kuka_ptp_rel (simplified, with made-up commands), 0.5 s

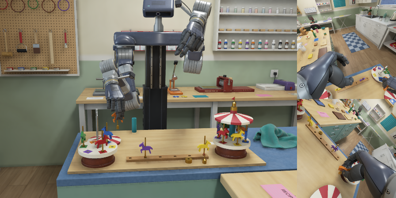R joints -7 42 25 92 3 -96 -32, 582 -240 162, 7 -1 -100, 96 27 6, 3, tips 15 38 124, 23 55 125, 7 55 125, -10 42 56, -22 41 51. L joints -15 89 6 51 9 -96 27, 666 -5 434, 0 -50 -87, -100 0 0, 47, tips 15 -16 125, 24 -78 125, 7 -78 125, -10 -41 66, -21 -39 60. Torso joints 632. Base. Camera 1675 -220 470, -97 10 -21, 10 100 1

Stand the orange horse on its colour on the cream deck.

R: PTP_REL {A1 11.15, A2 7.16, A3 2.73, A4 -13.50, A5 4.85, A6 0.23, A7 -14.89}
R: GRIP(0.0)
L: PTP_REL {A1 0.01, A2 -0.01, A3 0.00, A4 -0.05, A5 0.00, A6 0.05, A7 -0.01}
L: GRIP(47.2)
